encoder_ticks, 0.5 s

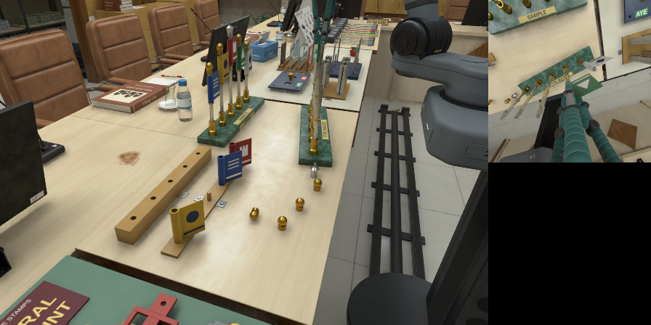R joints 27 12 15 92 -25 87 -91, 467 -287 309, 0 -1 -100, 45 -90 1, 17. Torso joints 771. Base. Camera 295 873 535, 30 -80 -52, -94 -35 0
2350,2190,2218,3092,1759,3034,1017,17,771,0,0,2048

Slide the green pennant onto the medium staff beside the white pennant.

2332,2214,2246,3201,1821,2860,1073,14,771,0,0,2048
